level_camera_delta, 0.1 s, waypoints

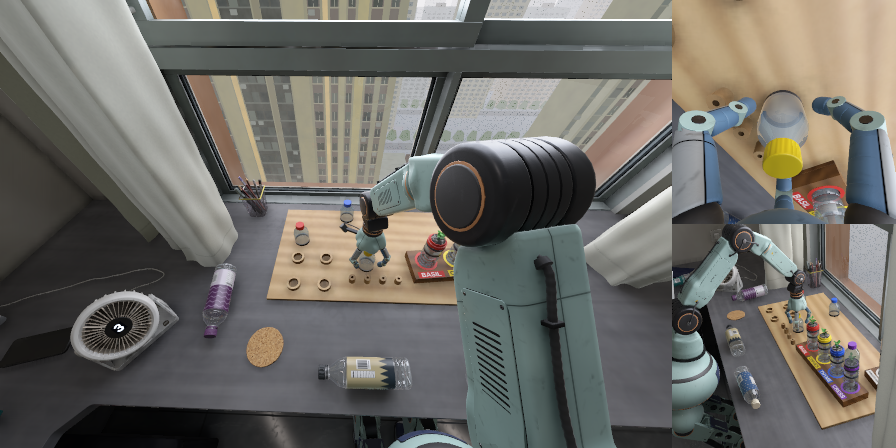R 105 640 418, 0 100 0, 83 0 56, 71, tips 0 -44 147, 38 22 147, -38 22 147. Base. Camera 691, 0 74 67, 100 0 0

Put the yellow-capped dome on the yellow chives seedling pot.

R500500500500500500501t500500500i500500500m500500500 B500501500
